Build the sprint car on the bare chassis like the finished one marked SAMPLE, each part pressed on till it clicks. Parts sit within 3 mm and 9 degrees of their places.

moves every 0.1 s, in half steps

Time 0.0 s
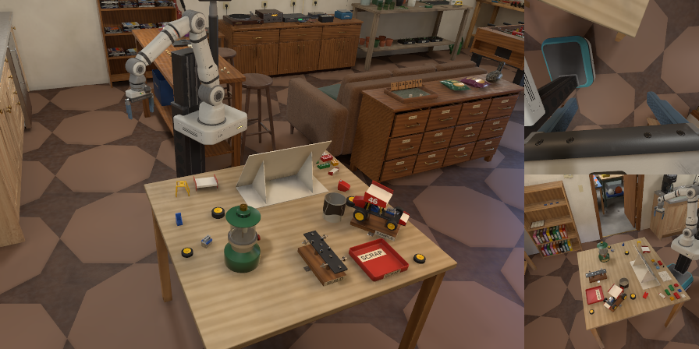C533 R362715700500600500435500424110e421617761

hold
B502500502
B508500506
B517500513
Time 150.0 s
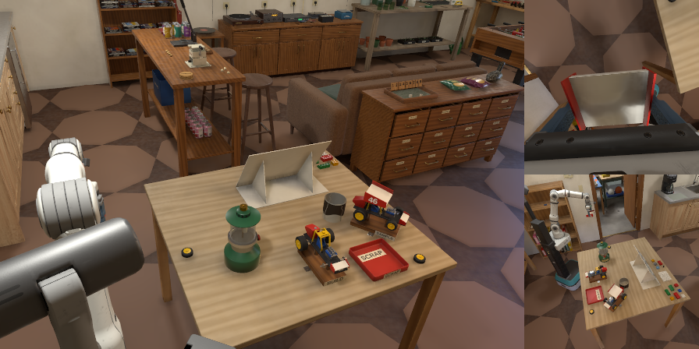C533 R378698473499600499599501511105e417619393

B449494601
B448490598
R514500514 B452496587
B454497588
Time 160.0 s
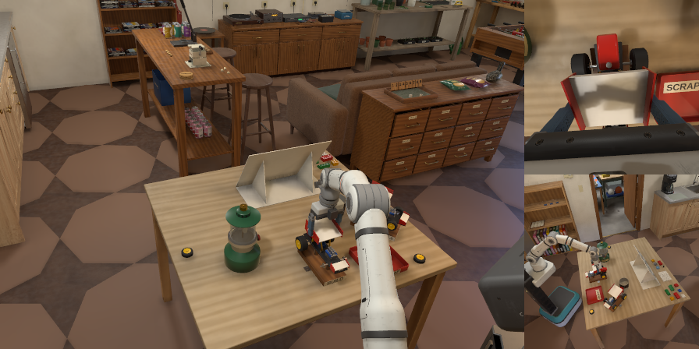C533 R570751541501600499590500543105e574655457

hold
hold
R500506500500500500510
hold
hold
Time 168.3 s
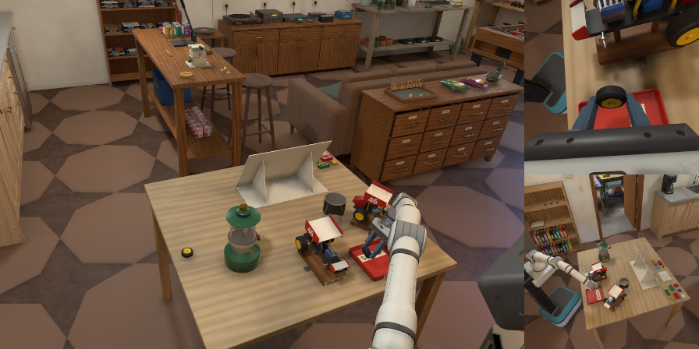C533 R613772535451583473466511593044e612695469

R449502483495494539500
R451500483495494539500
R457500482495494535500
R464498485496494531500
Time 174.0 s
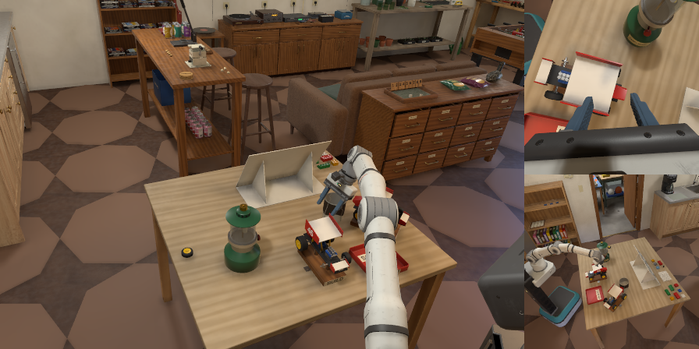C533 R568733553461591489429477567058e584671466

R392478521522484487500
R390482519522484487500
R389482517522484487500
R389480515524484487500
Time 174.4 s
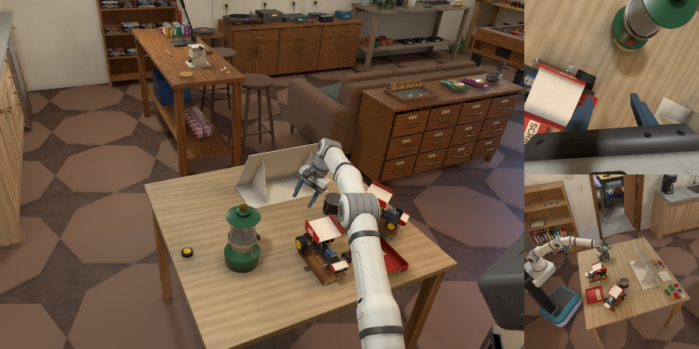C533 R545728557471596500419475554058e570667464

R389484515525484488500
R389484513525484488500
R389486511525484488500
R386488510525484488500
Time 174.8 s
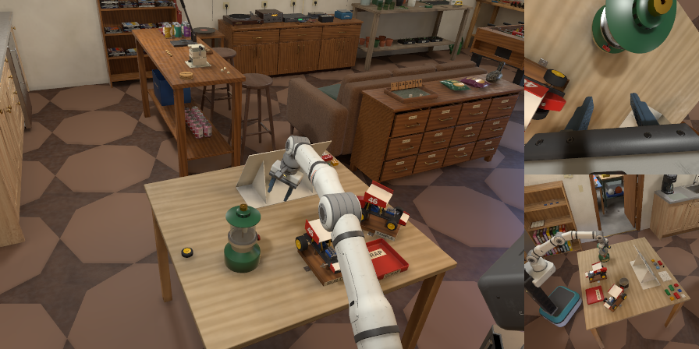C533 R522725560479597514412475539058e557666461

R386490508527484488500
R385492504527484488500
R387496500527484490500
R387500498527482490500
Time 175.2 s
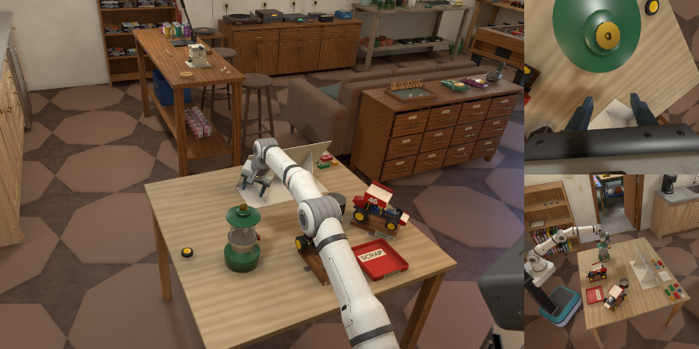C533 R499724561485594529406477524058e544668458

R386506496527482488500
R386512494527482488500
R389526489527482490500
R395536486525482490500
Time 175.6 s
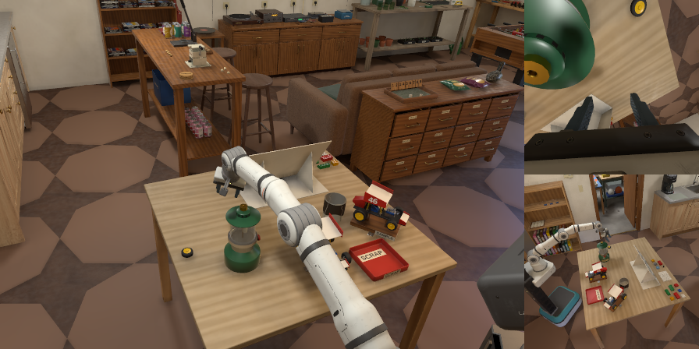C533 R475726560487588545402482508058e531673454

R405552483525482490500
R411564482523482491500
R424578478521482491500
R434588477519482491500
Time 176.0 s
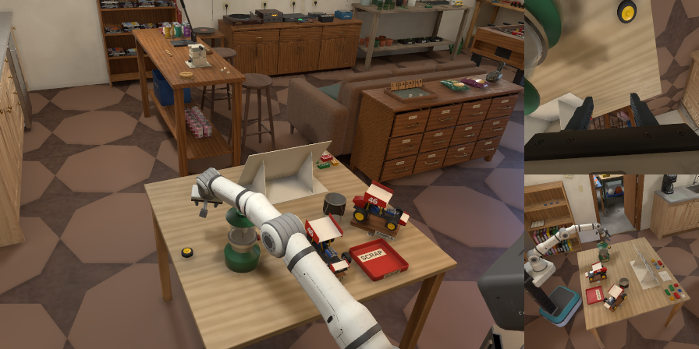C533 R457739556487581557401489493058e521679450

R446598475517482494500
R452600476515482494500
R458602474513482494500
R462602473512482496500
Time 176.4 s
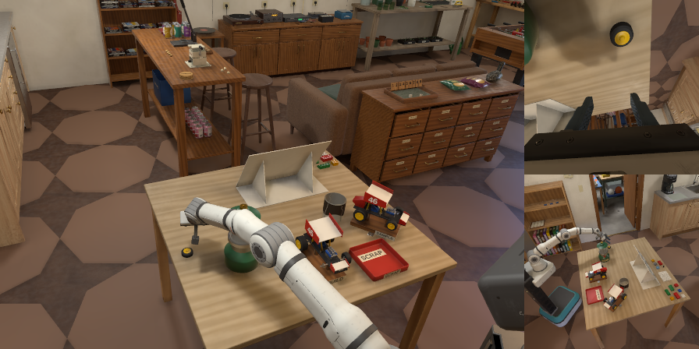C533 R446759551483575564402496479058e515686448

R466594476512482496500
R473580480510484499500
R478558485508488499500
R486536490504492499500
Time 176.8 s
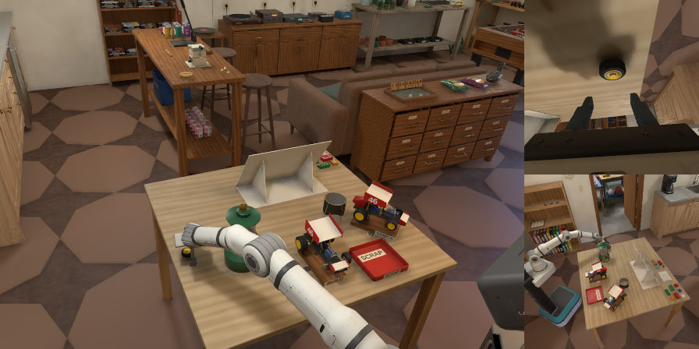C533 R440776547477571566405499468058e511694447

R495516497
hold
hold
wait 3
R500498502
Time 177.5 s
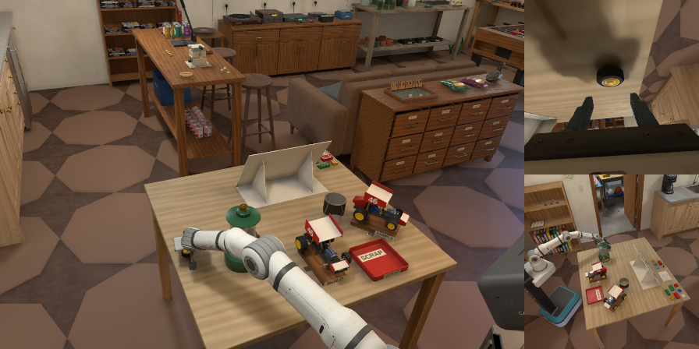C533 R440779547476571566406500466058e511695447

hold
hold
hold
R502510500
R502522498
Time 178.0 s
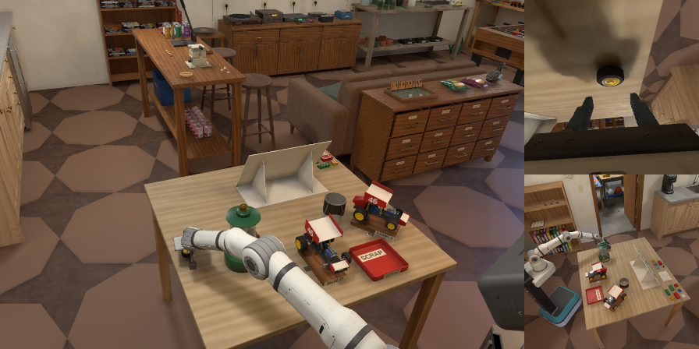C533 R440779547476571566406500466058e511696447

R500534498
R498538498
R500534500
R500524500
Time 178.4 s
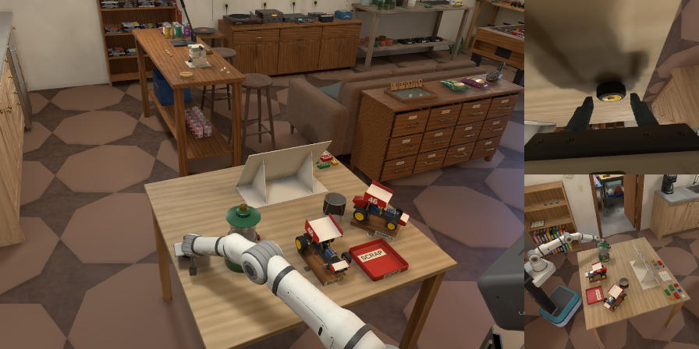C533 R440786547476571566406500466058e510701448

hold
R500502500
hold
hold
R502500500500500500460
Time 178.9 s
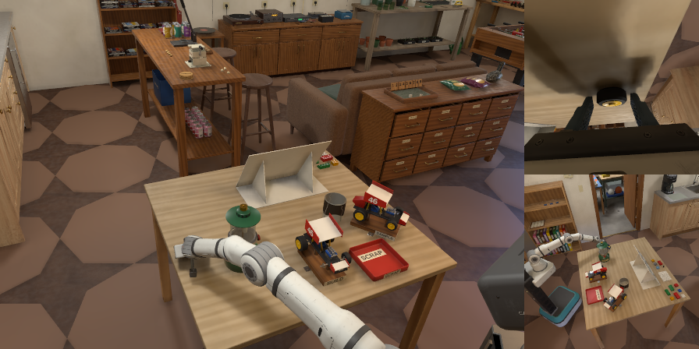C533 R440788547476571566406500466058e510702448

R502500500502500500460
R500498500502500500460
R500498500500500500460
R500498500500500500490
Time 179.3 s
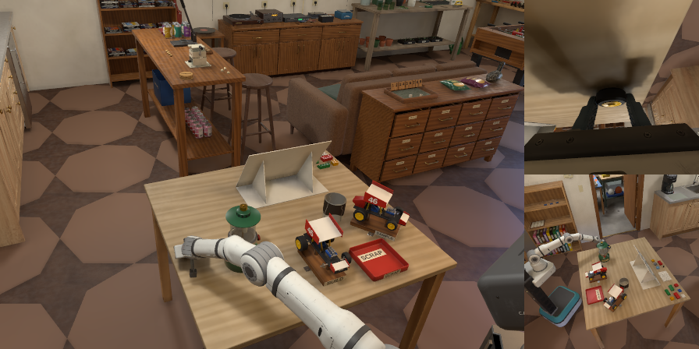C533 R440788547476571567406500466044e510702448

R500500500500500500490
R500500500500500500490
hold
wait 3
R500486500
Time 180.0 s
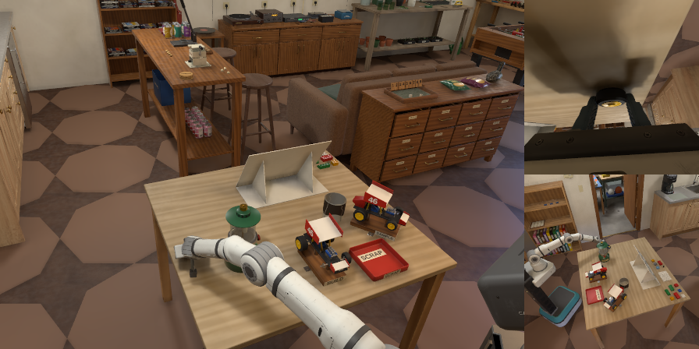C533 R440788547476571567406500466044e510702448

R502472498500500498500
R509460493501496492500
R520458485502492484500
R538462470502488473500
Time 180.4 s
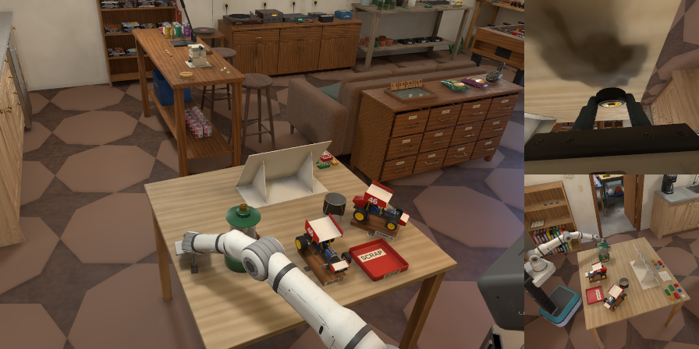C533 R441781545478571567407506464044e511695447

R558468456501486465500
R577472441499484462500
R586472434497484462500
R591470427497484462500
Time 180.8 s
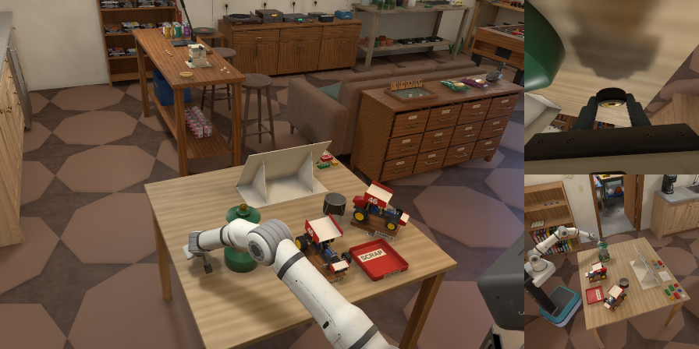C533 R455775534489575565416528454044e514676442

R592470423497484462500
R594472424497484462500
R598476432497482462500
R601484443497482462500
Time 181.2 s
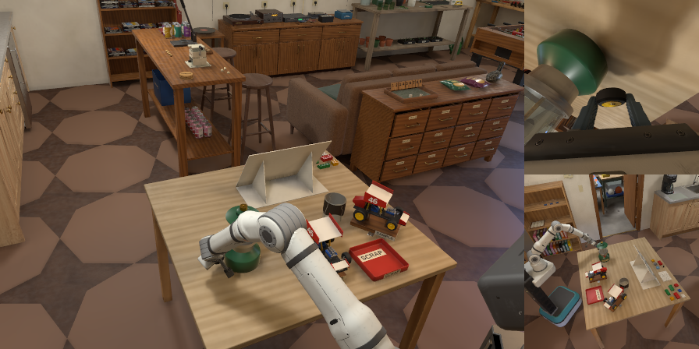C533 R474769519501578563432547444044e520658435

R605494457497484462500
R605504471495484462500
R605510483494484460500
R604512492494484460500
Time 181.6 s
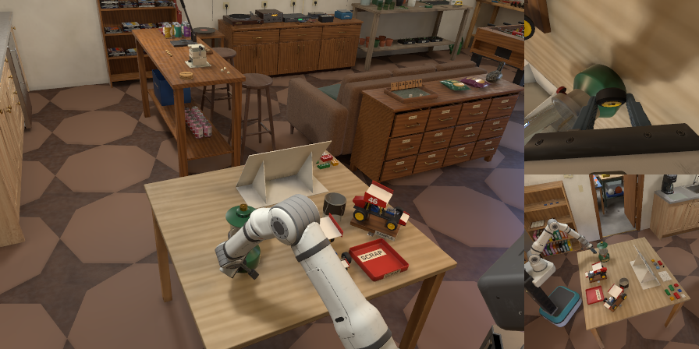C533 R495769513514577562454560435044e526651433

R602512496497484462500
R603510498497484462500
R602508496495482462500
R602504494495482462500
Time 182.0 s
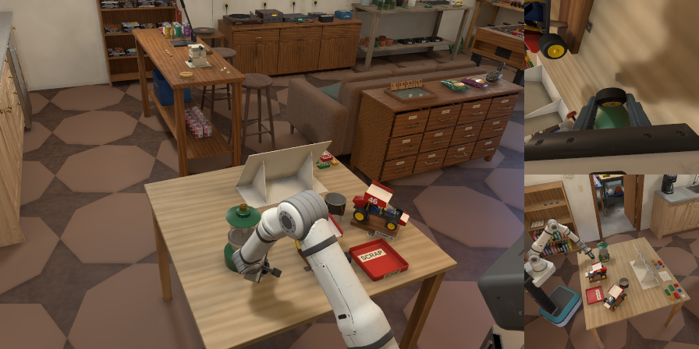C533 R516771512527574562480567429044e531649436

R602502492495484464500
R602502494497484464500
R602504494497482462500
R601502498495482462500
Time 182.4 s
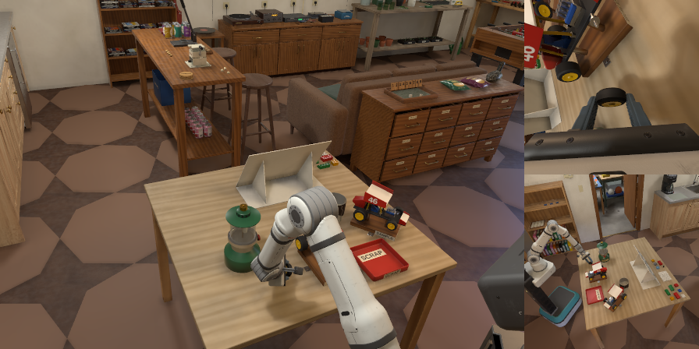C533 R537772510538567564506567426044e537648439

R599502500495482464500
R590500508497484466500
R574500512498486470500
R552500513499492480500
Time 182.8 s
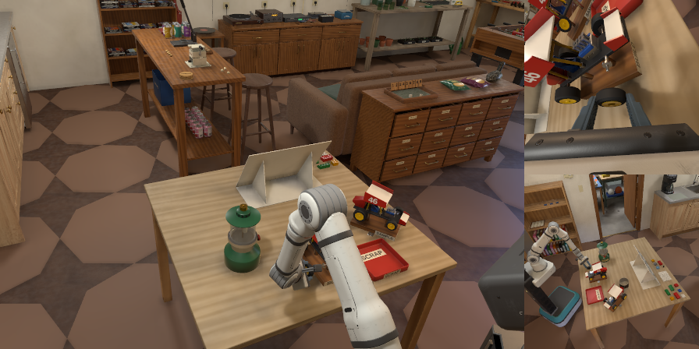C533 R556772511545559567531560426044e543649444

R534500511501496492500
R517498506500498498500
hold
hold
